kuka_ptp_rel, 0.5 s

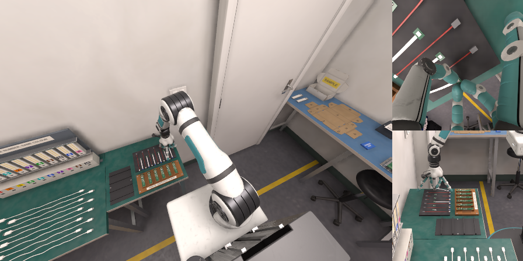R joints -12 59 89 0 32 104, 621 119 828, 0 0 -100, -3 -100 0, 9, tips 0 -12 133, 100 -32 140, 8 11 134, -8 10 134, -99 -32 141. Torso joints 790. Base. Camera 14 157 1731, 58 -26 -78, -40 -92 0

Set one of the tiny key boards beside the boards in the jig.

PTP_REL {A1 -0.50, A2 -9.98, A3 7.89, A4 0.08, A5 1.83, A6 -23.10}
GRIP(0.0)
SET_index({index_x -5.2, index_y 1.1, index_z 2.3})
SET_little({little_x 4.7, little_y 2.0, little_z 1.8})
